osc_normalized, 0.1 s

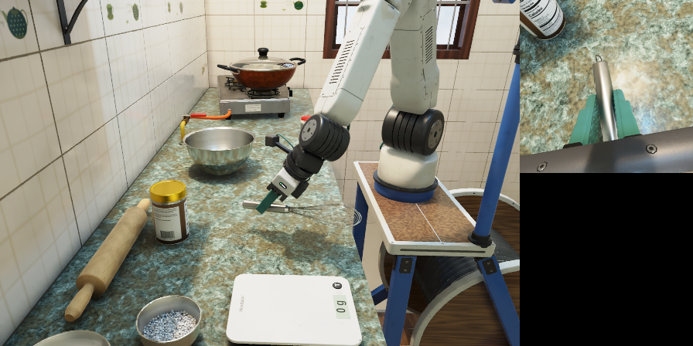R 640 233 73, 56 -19 -81, -31 -95 1, 19. Camera 611 1060 516, 4 -91 -40, -100 -5 0

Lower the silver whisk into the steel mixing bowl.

[0.002, -0.002, 0.011, 0.000, 0.000, 0.000, 1.00]
